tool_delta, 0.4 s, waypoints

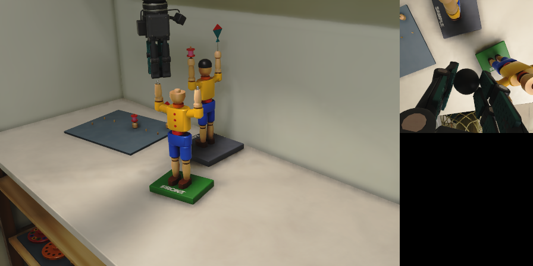R -118 290 1126, 0 100 1, 27 1 -96, 37. Base. Camera 598, -1 39 92, 100 3 0

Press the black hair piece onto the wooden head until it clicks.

R519599474499500500490 B500500500
